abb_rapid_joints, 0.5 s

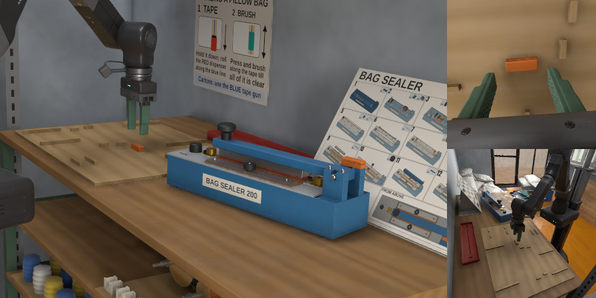R joints -15 50 79 0 51 30, 607 75 68, 0 0 -100, 27 96 0, 58. Torso joints 523. Base. Camera -607 -1275 461, 73 64 -24, 67 -75 4
MoveAbsJ [-14.6,50.0,78.9,0.0,51.0,30.3], vmax, fine, tool0;
g_MoveTo 58.1;
Set_torso [522.7];
Set_base [0.0,0.0,0.0];

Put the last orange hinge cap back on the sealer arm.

MoveAbsJ [-14.7,52.7,79.1,0.0,48.1,30.3], vmax, fine, tool0;
Set_base [0.1,0.0,0.0];
